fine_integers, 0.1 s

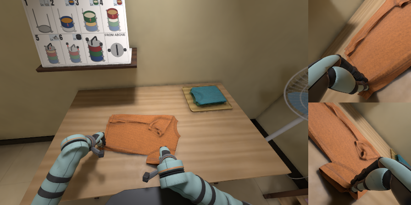R 284 -64 841, -3 1 -100, 99 -11 -3, 0, tips 12 34 106, 19 43 106, 3 43 105. L 389 226 818, -5 0 -100, -99 11 5, 0, tips 12 -32 106, 18 -42 105, 3 -40 105. Base. Head -5 42. Camera 121 -7 1404, 68 -7 -73, -9 -100 1
28418,-6433,84114,-23237,-20774,274,0,1156,3433,10570,1944,4252,10567,257,4291,10540,38856,22591,81844,20722,-23136,-547,0,1240,-3197,10556,1762,-4189,10540,271,-4027,10502,0,0,0,-883,7333

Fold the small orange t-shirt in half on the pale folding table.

29286,-6466,85171,-23185,-20727,378,0,1447,5212,10031,1701,3315,10180,334,3797,10303,39210,22601,82180,20633,-23037,-747,0,1379,-4793,9987,1649,-3141,10119,330,-3760,10366,18,1,0,-880,7328
